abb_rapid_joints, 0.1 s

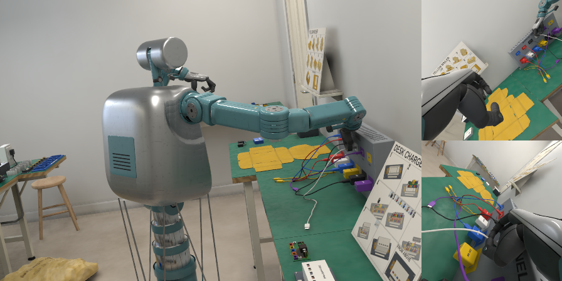R joints 9 80 1 71 124 -66 -75, 453 -558 964, 20 8 -98, 71 67 20, 0, tips 20 38 106, 20 52 109, 7 45 63. L joints 71 44 -24 127 78 -91 22, 441 155 1172, 18 -19 -97, -69 68 -26, 13, tips 17 -28 107, 17 -67 108, 6 -44 74. Torso joints 298. Base. Camera -1052 -1555 1424, 64 74 -20, 73 -67 -15
T_ROB_R: MoveAbsJ [8.7,79.7,1.3,70.5,124.0,-65.6,-74.6], vmax, fine, tool0;
T_ROB_R: g_MoveTo 0.0;
T_ROB_R: Set_thumb [20.1,38.1,106.5];
T_ROB_R: Set_index [19.7,52.1,109.5];
T_ROB_R: Set_middle [6.8,45.2,62.9];
T_ROB_L: MoveAbsJ [71.1,43.8,-23.6,127.1,78.4,-91.5,21.7], vmax, fine, tool0;
T_ROB_L: g_MoveTo 12.8;
T_ROB_L: Set_thumb [17.1,-27.6,106.7];
T_ROB_L: Set_index [17.5,-67.0,107.5];
T_ROB_L: Set_middle [5.8,-43.8,74.0];
Set_torso [298.2];
Set_base [0.0,0.0,0.0];

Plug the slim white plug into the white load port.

T_ROB_R: MoveAbsJ [11.4,79.2,-0.5,69.4,123.3,-66.0,-74.6], vmax, fine, tool0;
T_ROB_R: Set_thumb [18.6,42.1,103.0];
T_ROB_R: Set_index [19.7,49.6,103.5];
T_ROB_R: Set_middle [6.8,44.2,66.9];
T_ROB_L: MoveAbsJ [71.2,43.6,-23.9,126.9,78.2,-91.5,21.7], vmax, fine, tool0;
T_ROB_L: Set_index [17.3,-67.0,107.6];
T_ROB_L: Set_middle [5.8,-43.8,73.6];
Set_base [-0.1,0.1,0.0];
